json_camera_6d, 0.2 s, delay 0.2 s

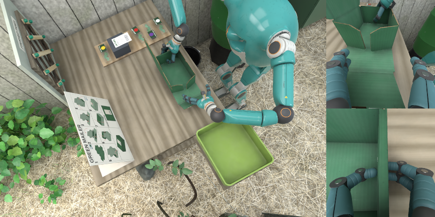R 16 -309 1476, -41 58 71, -46 -80 39, 13, tips 0 -15 128, 12 15 131, -12 15 130. L 187 -94 1316, -34 -55 76, 89 -44 9, 126, tips 0 75 145, 12 -74 147, -12 -74 147. Base. Camera 1254, -11 -39 -92
{"right": {"position": [0.016, -0.309, 1.476], "rotation": [-0.789, 0.169, -0.590, -0.461, -0.798, 0.388], "gripper": 0.013, "thumb": [0.000, -0.015, 0.128], "index": [0.012, 0.015, 0.131], "middle": [-0.012, 0.015, 0.130]}, "left": {"position": [0.187, -0.094, 1.316], "rotation": [-0.287, -0.712, -0.640, 0.894, -0.439, 0.086], "gripper": 0.126, "thumb": [0.000, 0.075, 0.145], "index": [0.012, -0.074, 0.147], "middle": [-0.012, -0.074, 0.147]}, "base": [0.000, 0.000, 0.000]}

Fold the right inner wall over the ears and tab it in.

{"right": {"position": [0.014, -0.308, 1.487], "rotation": [-0.777, 0.156, -0.609, -0.463, -0.798, 0.385], "gripper": 0.031, "thumb": [0.000, -0.025, 0.129], "index": [0.012, 0.024, 0.131], "middle": [-0.012, 0.023, 0.130]}, "left": {"position": [0.186, -0.094, 1.317], "rotation": [-0.289, -0.712, -0.640, 0.894, -0.439, 0.085], "gripper": 0.126, "thumb": [0.000, 0.075, 0.145], "index": [0.012, -0.074, 0.147], "middle": [-0.012, -0.074, 0.147]}, "base": [0.000, 0.000, 0.000]}
